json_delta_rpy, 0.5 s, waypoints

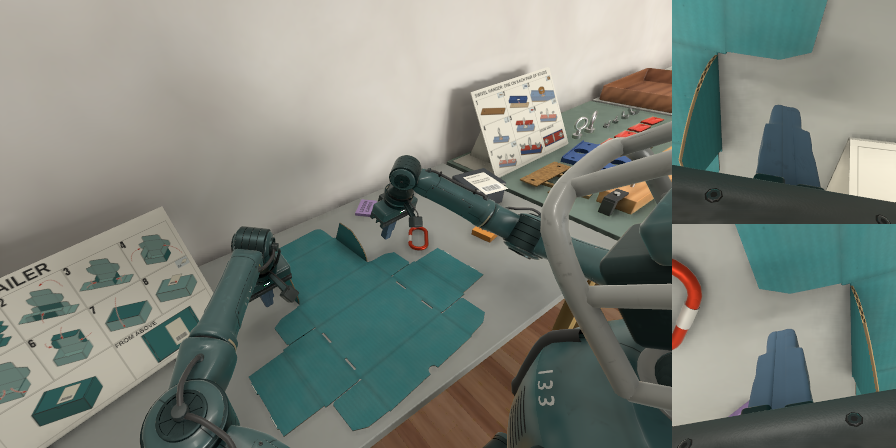R 617 -177 64, 27 3 -96, 0 100 4, 0. L 620 178 64, 27 -4 -96, 2 100 -3, 0. Base. Camera 81 313 633, 69 -43 -59, -59 -80 -10

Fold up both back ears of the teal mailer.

{"right": {"position": {"x": -51.5, "y": -26.1, "z": -35.8}, "rotation": {"roll": -3.7, "pitch": 5.8, "yaw": -0.5}}, "left": {"position": {"x": -51.4, "y": 28.9, "z": -35.9}, "rotation": {"roll": 3.9, "pitch": 5.5, "yaw": 0.8}}, "base": {"forward": -0.1, "left": 0.0, "turn_left": 0.0}}
